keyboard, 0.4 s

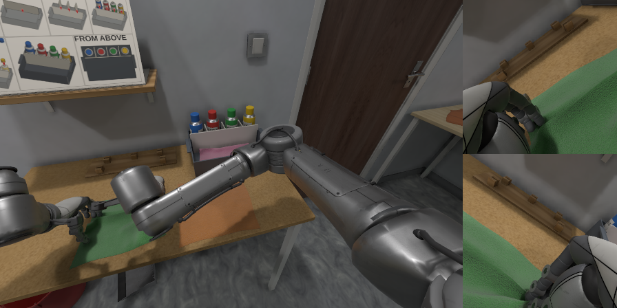R -240 487 354, -5 100 0, -24 -1 97, 0, tips 18 44 133, 26 55 136, 6 59 133, -11 51 132. L -419 519 308, 2 100 1, 24 1 -97, 69, tips 12 -8 134, 25 -93 135, 6 -93 135, -12 -94 132. Base. Head -15 38. Camera 546, 0 62 79, 100 0 0

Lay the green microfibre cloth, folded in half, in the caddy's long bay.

L> d3 f10 s2 l1 x1
